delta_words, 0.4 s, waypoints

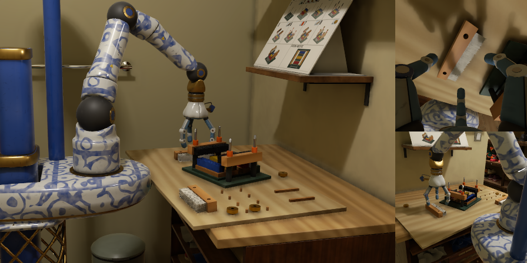R -1 366 1641, -1 100 -1, 33 -1 -94, 93, tips 0 -55 147, 48 27 147, -47 27 147. Base. Camera 445, 0 20 98, 100 -3 0

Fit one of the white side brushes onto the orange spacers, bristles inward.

R down 17 near 1 tipaway 0 open 1t500500500i501500500m500500500
